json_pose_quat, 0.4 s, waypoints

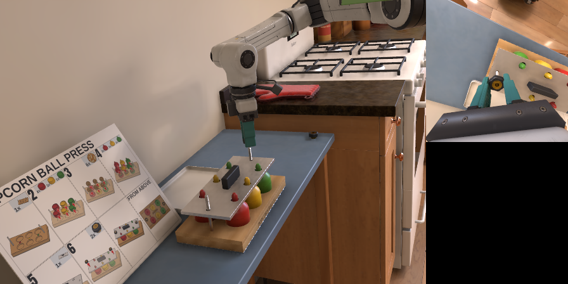R 735 -15 148, 0 0 -100, -43 90 0, 30. Base. Camera 388 1077 598, 36 -86 -36, -93 -33 -14
{"arm": {"position": [0.735, -0.015, 0.148], "rotation": [0.001, -0.221, 0.975, -0.001], "gripper": 0.030}, "base": [0.000, 0.000, 0.000]}

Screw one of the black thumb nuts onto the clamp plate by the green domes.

{"arm": {"position": [0.735, -0.015, 0.128], "rotation": [0.002, -0.219, 0.976, 0.000], "gripper": 0.000}}
